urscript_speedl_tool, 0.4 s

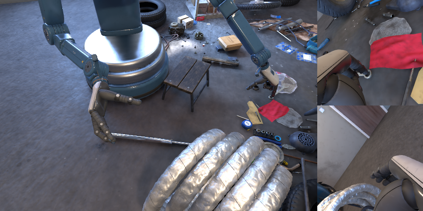R -143 575 419, 84 15 -52, -54 22 -81, 136, tips 21 -15 175, 30 148 177, 6 149 178, -18 150 173, -40 147 146. L 663 963 915, -10 99 9, -94 -13 33, 99, tips 22 15 175, 21 -148 176, 9 -62 106, -14 -57 94, -30 -55 85. Camera 1002, -2 77 64, 100 3 0

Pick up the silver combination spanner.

speedl(in_tool([0.000, 0.001, -0.002, 0.00, 0.00, 0.00]), a=5) # right
rq_move(0) # right
set_thumb([0.000, 0.000, 0.000]) # right
set_index([0.000, 0.000, 0.000]) # right
set_middle([0.000, 0.000, 0.000]) # right
set_ring([0.000, 0.000, 0.000]) # right
set_little([0.000, 0.000, 0.000]) # right
speedl(in_tool([-0.022, 0.012, 0.029, 0.00, 0.00, 0.00]), a=5) # left
rq_move(69) # left
set_thumb([0.000, 0.000, 0.000]) # left
set_index([0.000, 0.000, 0.000]) # left
set_middle([0.000, 0.000, 0.000]) # left
set_ring([0.000, 0.000, 0.000]) # left
set_little([0.000, 0.000, 0.000]) # left
